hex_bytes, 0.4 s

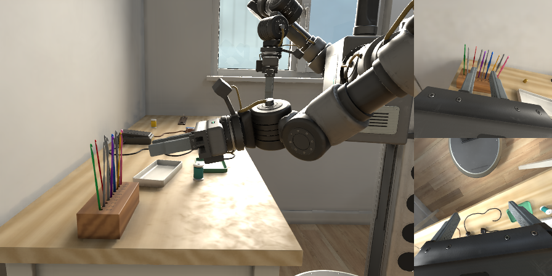R 201 72 1050, 0 100 0, -22 0 -98, 110. L -86 134 571, -98 22 0, 0 1 100, 30. Camera 1056, 0 20 98, 100 -2 0

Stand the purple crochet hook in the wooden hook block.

8008008008008008000008157FF7BE800800800B99
